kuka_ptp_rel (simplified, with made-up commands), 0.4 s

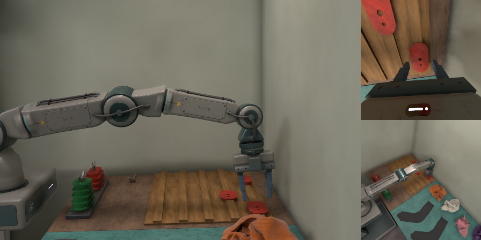R joints 5 74 12 29 -17 73 93, 804 -49 54, 8 -8 -99, 100 -1 9, 61. Torso joints 498. Base. Camera 605 -1321 478, -1 99 -16, 100 0 -3

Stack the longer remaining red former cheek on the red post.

PTP_REL {A1 -0.02, A2 0.29, A3 -0.03, A4 -0.06, A5 -0.01, A6 -0.22, A7 0.02}
